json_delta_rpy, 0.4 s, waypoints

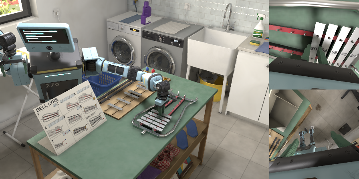R 361 -238 385, 0 0 -100, 0 -100 0, 110. L 540 634 41, -1 0 -100, 60 -80 0, 24. Base. Camera 1956 20 1145, -82 25 -51, 29 96 0

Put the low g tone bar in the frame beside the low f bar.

{"right": {"position": {"x": -0.5, "y": 0.9, "z": 0.3}, "rotation": {"roll": 0.0, "pitch": -0.1, "yaw": 0.0}}, "left": {"position": {"x": 0.0, "y": 0.0, "z": -4.0}, "rotation": {"roll": -0.5, "pitch": -0.5, "yaw": -0.5}, "grip": 0.00}, "base": {"forward": 0.1, "left": 0.0, "turn_left": 0.0}}
